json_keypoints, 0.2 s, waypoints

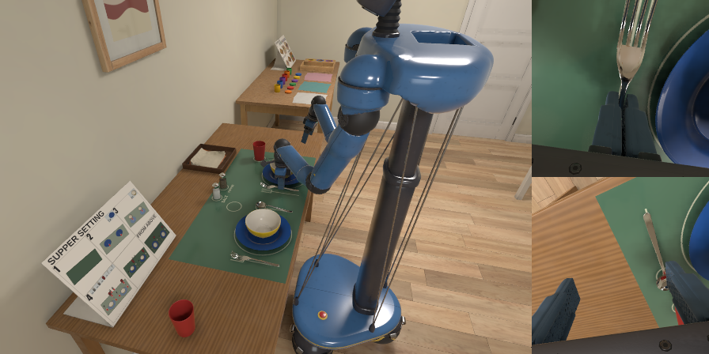R 302 -531 901, 22 -11 -97, 22 97 -6, 92. L 371 -159 803, 0 0 -100, 1 -100 0, 7. Base. Camera 126 1085 1719, 21 -80 -56, -97 -25 -1
{"right": {"points": [275.3, -518.4, 1017.8, 289.4, -585.7, 904.7, 313.6, -476.5, 898.2]}, "left": {"points": [371.5, -159.2, 922.9, 371.2, -172.9, 802.9, 370.8, -146.0, 802.8]}, "base": [0.0, 0.0, 0.000]}

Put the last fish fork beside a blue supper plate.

{"right": {"points": [275.2, -518.2, 1017.9, 289.4, -585.6, 904.8, 313.6, -476.4, 898.3]}, "left": {"points": [369.4, -158.9, 915.6, 369.2, -169.7, 795.6, 368.9, -149.3, 795.5]}, "base": [0.2, 0.1, 0.000]}
